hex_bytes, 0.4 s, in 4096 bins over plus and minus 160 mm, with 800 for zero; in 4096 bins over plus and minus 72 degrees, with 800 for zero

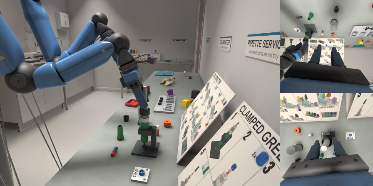R 16 217 636, 39 92 -4, -10 0 -99, 44. L -82 99 862, 47 85 -24, 46 0 89, 34. Base. Camera 414, 0 28 96, 100 0 0

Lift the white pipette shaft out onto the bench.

8257FD7C87F3803823FB2800800800800800800A38800800800
